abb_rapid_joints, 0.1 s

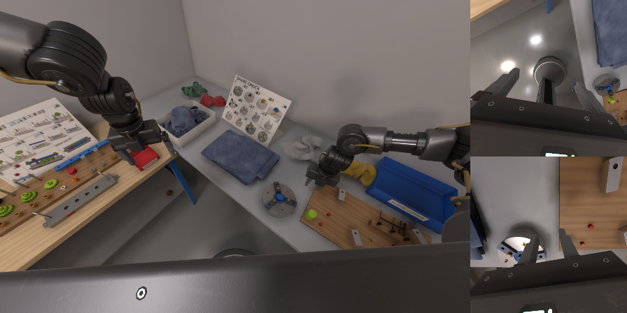R joints 79 55 -108 111 -66 -15 -6, 420 -368 123, 0 0 -100, -50 -86 0, 40. L joints 129 32 -127 128 -59 17 -167, 431 238 369, 0 0 -100, 22 -97 0, 110. Torso joints 924. Base. Camera 124 -4 761, 60 -3 -80, -6 -100 0
T_ROB_R: MoveAbsJ [78.9,54.5,-107.9,111.1,-66.5,-15.4,-5.5], vmax, fine, tool0;
T_ROB_R: g_MoveTo 39.7;
T_ROB_L: MoveAbsJ [128.7,32.0,-126.6,127.6,-59.5,17.5,-167.3], vmax, fine, tool0;
T_ROB_L: g_MoveTo 110.0;
Set_torso [924.2];
Set_base [0.0,0.0,0.0];

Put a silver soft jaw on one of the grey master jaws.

T_ROB_R: MoveAbsJ [79.4,60.4,-110.7,107.4,-62.8,-13.9,-15.1], vmax, fine, tool0;
T_ROB_R: g_MoveTo 43.7;
T_ROB_L: MoveAbsJ [128.6,31.9,-126.6,127.5,-59.5,17.4,-167.3], vmax, fine, tool0;
